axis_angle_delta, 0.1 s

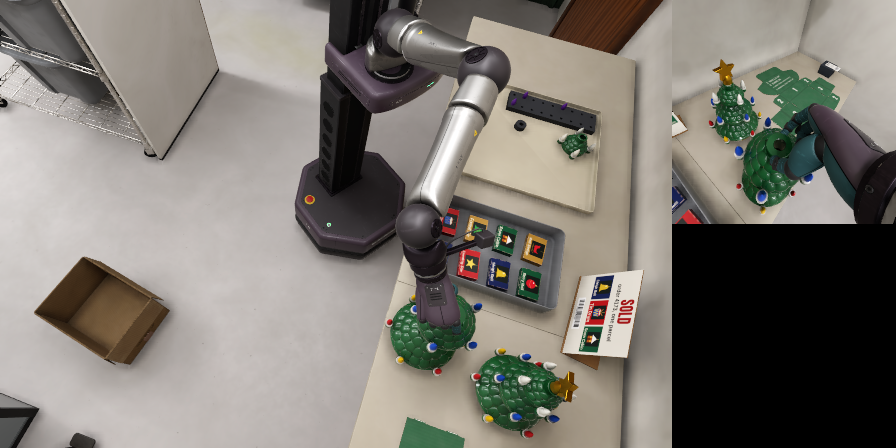R 688 -350 1147, 24 35 -91, 83 -56 0, 21, tips 16 22 124, 17 71 125, 6 45 63, -10 43 56, -22 42 51. Base. Camera 666 -672 1953, -31 28 -91, 58 81 5

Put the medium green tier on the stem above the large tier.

position: 0.0 -0.1 -5.4; rotation: 0.04 0.11 -0.99 0.5; gripper: 0.6; thumb: 0.3 2.8 -0.9; index: 0.2 -2.8 -1.0; middle: 0.0 0.0 0.0; ring: 0.0 -0.1 0.0; little: 0.0 0.0 0.0
base: 0.0 0.0 0.0
